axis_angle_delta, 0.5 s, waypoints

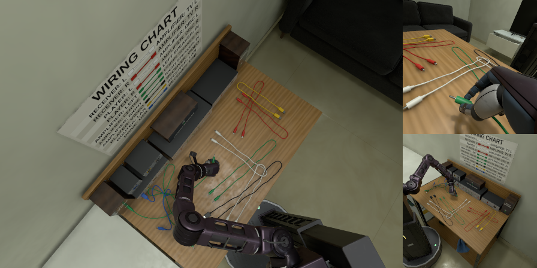R 132 -531 66, -28 -41 -87, -83 56 0, 1, tips 13 29 104, 13 50 106, 5 37 54, -8 34 49, -18 34 44. Base. Camera 242 -400 1240, -9 -23 -97, -92 39 0

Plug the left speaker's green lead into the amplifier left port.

position: 1.9 -3.7 -0.3; rotation: 0.00 0.00 1.00 32.3; gripper: 0.0; thumb: 0.1 0.8 -0.2; index: 0.1 -0.8 -0.3; middle: 0.0 0.0 0.0; ring: 0.0 0.0 0.0; little: 0.0 0.0 0.0
base: 0.0 0.0 0.0
